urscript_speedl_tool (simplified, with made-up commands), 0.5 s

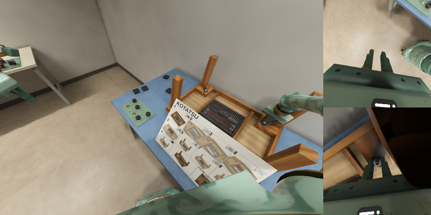R 656 580 368, 12 99 7, 45 1 -89, 21. L -493 284 286, -10 98 19, 87 18 -46, 21. Base. Head -15 50. Camera 642, 0 76 64, 100 0 0

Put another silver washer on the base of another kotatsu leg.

right: speedl(in_tool([-0.001, 0.001, 0.000, 0.00, 0.00, 0.00]), a=5)
right: rq_move(171)
left: speedl(in_tool([0.000, 0.000, 0.000, 0.00, 0.00, 0.00]), a=5)
left: rq_move(207)
set_base([0.000, 0.000, 0.000])
set_head([0.00, 0.00])
